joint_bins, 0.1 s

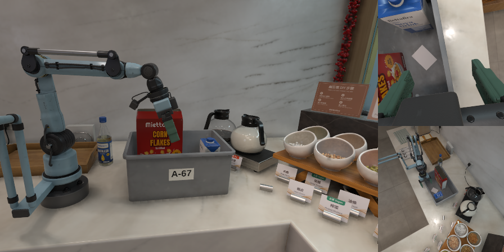R joints 12 -7 91 4 70 -13, 387 -68 1153, 34 0 -94, 0 -100 0, 94. Camera 324 -747 1362, 17 95 -26, 99 -16 3

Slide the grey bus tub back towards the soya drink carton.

done
